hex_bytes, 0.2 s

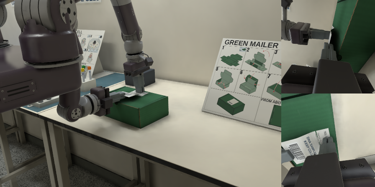R -25 358 1126, 7 99 8, 69 -11 71, 3. L -97 352 1050, 69 6 73, -5 100 -4, 0. Base. Camera 448, -2 32 95, 100 6 0

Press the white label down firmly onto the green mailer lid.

801804803800800800EF3800800800800800800FFF800800800
